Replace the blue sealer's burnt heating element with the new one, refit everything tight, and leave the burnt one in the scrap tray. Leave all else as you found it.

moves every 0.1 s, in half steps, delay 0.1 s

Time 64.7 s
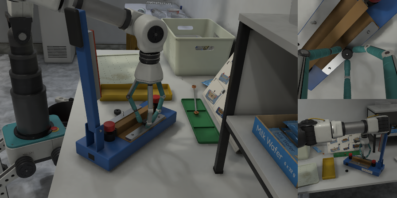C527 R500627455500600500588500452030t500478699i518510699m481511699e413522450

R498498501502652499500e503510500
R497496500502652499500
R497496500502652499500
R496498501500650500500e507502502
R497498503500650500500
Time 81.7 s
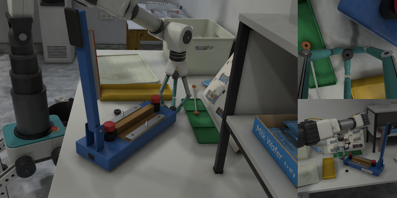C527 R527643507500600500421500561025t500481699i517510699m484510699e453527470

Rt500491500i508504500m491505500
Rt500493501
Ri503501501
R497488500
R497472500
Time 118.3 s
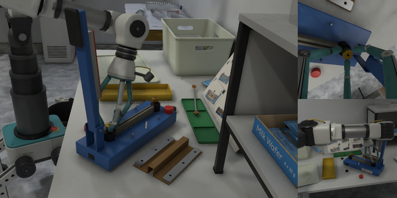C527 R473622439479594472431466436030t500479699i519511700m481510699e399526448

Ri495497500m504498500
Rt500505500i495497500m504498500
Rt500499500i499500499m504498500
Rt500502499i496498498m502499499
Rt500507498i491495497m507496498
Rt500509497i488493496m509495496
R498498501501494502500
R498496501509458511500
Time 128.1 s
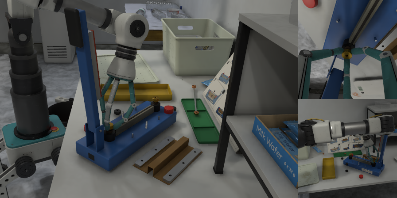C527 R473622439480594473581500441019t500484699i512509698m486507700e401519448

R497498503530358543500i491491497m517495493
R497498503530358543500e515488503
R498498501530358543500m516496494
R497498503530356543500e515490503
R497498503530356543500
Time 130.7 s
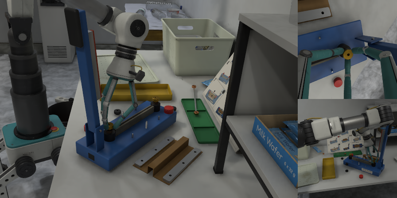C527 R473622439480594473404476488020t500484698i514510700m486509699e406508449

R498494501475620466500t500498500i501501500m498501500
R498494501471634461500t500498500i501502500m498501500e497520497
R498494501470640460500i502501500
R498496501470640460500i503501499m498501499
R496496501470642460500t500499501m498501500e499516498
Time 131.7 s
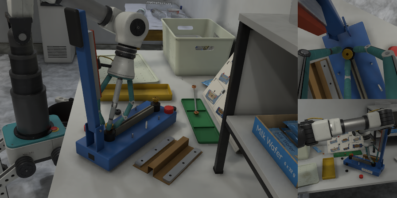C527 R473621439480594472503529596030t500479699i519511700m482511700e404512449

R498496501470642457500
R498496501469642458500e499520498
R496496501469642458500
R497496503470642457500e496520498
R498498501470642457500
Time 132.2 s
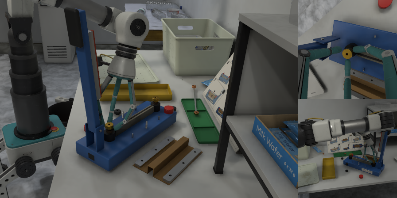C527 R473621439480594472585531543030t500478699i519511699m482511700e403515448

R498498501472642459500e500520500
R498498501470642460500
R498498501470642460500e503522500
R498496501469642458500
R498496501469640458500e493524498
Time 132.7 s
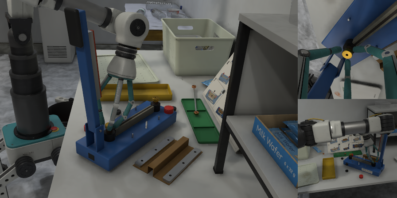C527 R473621439479594473586504449031t500478699i519511699m482511700e402518448

R497496503469640458500
R497498503470640457500
R498500501469642458500e497520500
R498500501470642457500
R500500503470642457500e498528501
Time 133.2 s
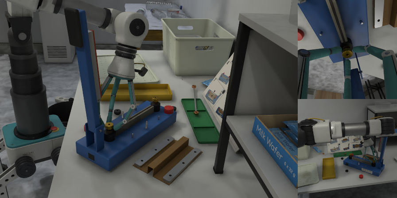C527 R472621439480594472506473404031t500478699i519511699m482511700e400521448

R498500501471634461500
R497500503479598471500
R498498501487558484500
R498498501
hold
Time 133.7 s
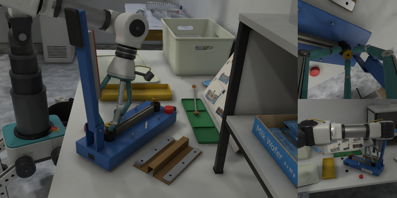C527 R473622439480594473431466435031t500478699i519511699m482511700e399525448

hold
hold
Rt500505500i496497500m504497500
hold
Rt500505500i496498500m504497500
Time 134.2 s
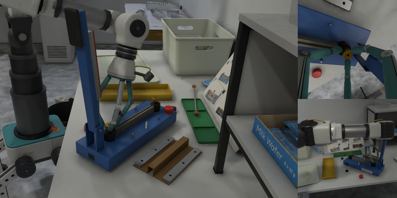C527 R473622439479594473429466438025t500481699i517509700m484510700e400525448

Rt500501500i495498500m504497500
Rt500502499i498499499m502499499
Rt500506498i493496497m507496497
Rt500510497i488493495m512493495
Rt500512497i486492495m514492495
R498496501504478505500e503502500
R498496501513440516500
R497496503520402528500e508492501
R497496503526378535500i488491495
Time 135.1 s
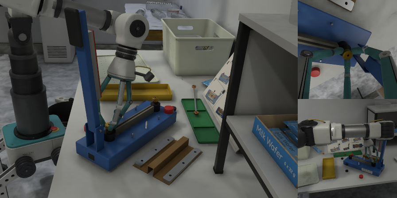C527 R473622439480594473436466431019t500484699i513508699m486508699e399525448

R497496503529368539500
R497496503530366540500t500510496m515493494e510482500
R497496503530364540500
R497496503527364540500
R498496501527364540500e514484501
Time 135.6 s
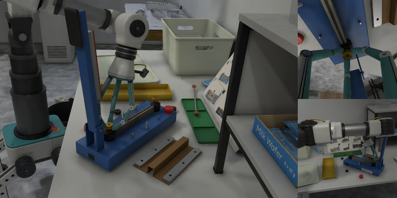C527 R473622439480594473519477405019t500484699i513508699m485508700e400521448

R498496501527364540500
R498496501528366541500t500510497i490490496m516494494e511490501
R497496500528366541500
R497496500528366541500
R497496500528364541500e515486503
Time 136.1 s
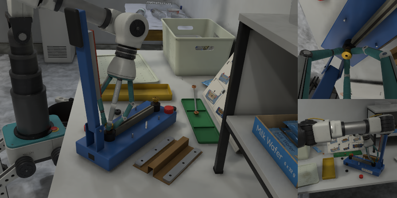C527 R473622439480594473590507458019t500484699i513508698m485507700e402518448

R498496501530364540500t500509498i491492497m513496496
R497496503530364540500t500507498i492494497m510497497e513492503
R497496503529364539500i491494497
R497496503529364539500e513488503
R497498503527364540500i491493497m510496497
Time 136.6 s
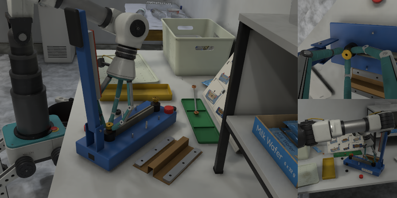C527 R473622439480594473582531548020t500483699i515508699m487508699e403515448

R498496501527364540500e515490503
R498496501527364540500
R498496501528366541500e511496501
R497498503528366541500
R497498503528364541500
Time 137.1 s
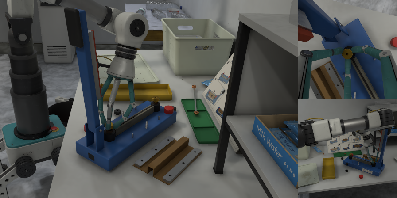C527 R473622439480594473502528596020t500484699i515507699m487509699e404512449

R496498501529364539500e513492503
R496498501529364539500t500508497i489495496m510494496
R497498500529364539500t500509497i487494495m511492496e510494502
R497498500527364540500t500510497i486493495m513492495
R496498501522386534500
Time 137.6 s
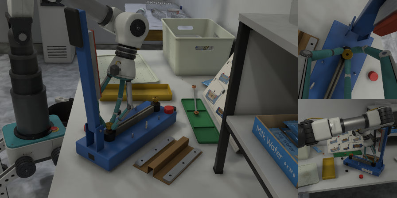C527 R473621439480594473420501561019t500484698i514507699m487508699e405510449

R496498501515426521500
hold
R497498500504488505500
hold
hold
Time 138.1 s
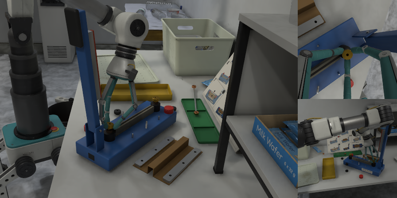C527 R473622439480594473402483514019t500484698i514507699m486508699e406508449

hold
Rt500507498i490494496m511495496
R498498501499502498500t500502499i497498499m504498499
R498498501497510497500t500499500i501500500m499500500e502510499
R498498501495522494500t500499500i501501500m499501500
R498498501487556484500t500498500i501501500m499501500
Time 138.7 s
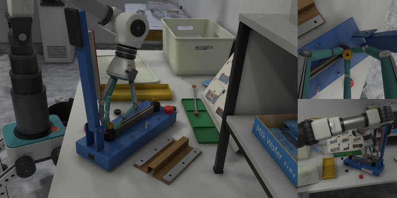C527 R473622439480594473403484516021t500483698i515508699m485508699e406508449

R498496501481590474500t500498500i502501500m498501500e502512499
R498496501475616466500t500497500i502501500m498501500
R497496503473628463500t500499500e499514498
R497496503471632461500t500499500i502502500m498501500
R497498503471632461500t500499501e499514498
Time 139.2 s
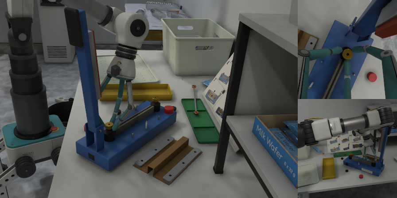C527 R473621439480594473431506572027t500480698i517509700m482510699e405510449

R498496501471632461500t500498501
R498496501471634461500e499516498
R498496501471634461500
R498496501471634461500e499518498
R498496501471634461500
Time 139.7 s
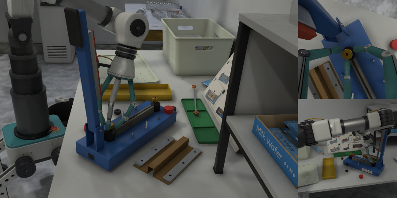C527 R473621439480594473517531594031t500478699i519511700m481511699e404512449

R498496501471634461500e502520499
R498496501471634461500
R498496501470634460500t500499500e499520498
R497496503470634460500
R496498501474626462500
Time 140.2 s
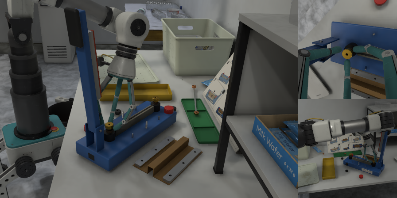C527 R473621439479594473589530535031t500478699i519511700m481511699e403515448

R496496498491594466500e473514496
R495496497509554472500
R495494497515522480500
hold
hold
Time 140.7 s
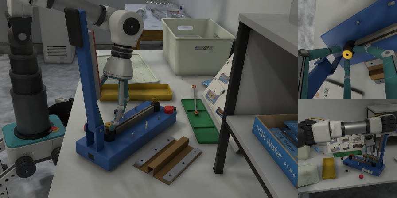C527 R472621439485597480598512487031t500478699i519511700m481511699e397517448

hold
hold
R497498500
Rt500505500i496497500m504498500
hold
Rt500505500i496498500m504498500
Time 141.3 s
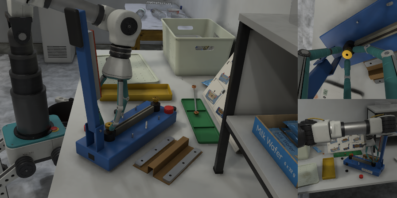C527 R473621439486597481598511487026t500481699i517509700m483510699e396517448

Rt500505500i495498500m504498500
Rt500501500i499500500m500500501
Rt500504498i494496497m505497498
Rt500508497i489493496m511494496
Rt500511496i485491494m515491494
Rm513492495
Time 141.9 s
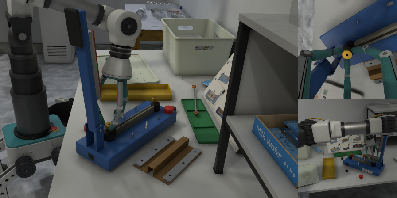C527 R473621439486597481598511487021t500484699i515508699m486509699e395517448

hold
hold
R498480501
R498464507
R490454536
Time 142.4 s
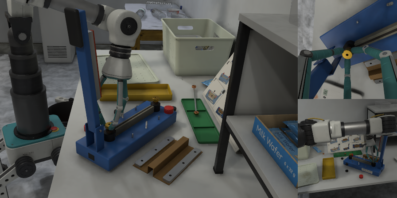C527 R472621439486597481598511487019t500484699i515508699m486509699e395517448

R482456573e487498500
R473478607t500503500i493497498m504497499e492502499
R471496626t500504500i493497499m506497499e506506501
R472510621t500495504i504503504m496503504e513504500
R480512583t500498503i501501503m498502503
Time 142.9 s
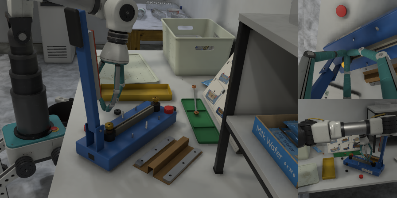C527 R469615455487597481599511487000t500493697i505502697m495502697e393516448

Rt500501502i499500502m501500502
Rt500505500i496498500m503498500
Rt500506500i496498500m504498500
Rt500503499i496498499m503498499
R498496501499510498500t500504498i494497498m505497498
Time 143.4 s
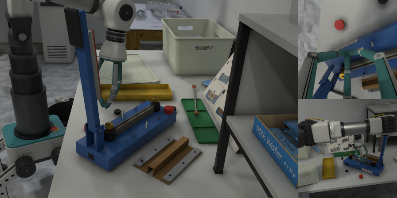C527 R468617462486597481598511487000t500494700i505503700m494503700e394517448

R498496501494550489500t500498498i500500498m500500498
R498494501488594482500t500488500i510506500m490506500e500514500
R498494501484626474500t500483500i516509500m485509500
R497494500481642474500t500486501m487508501e494524499
R498496501480646472500
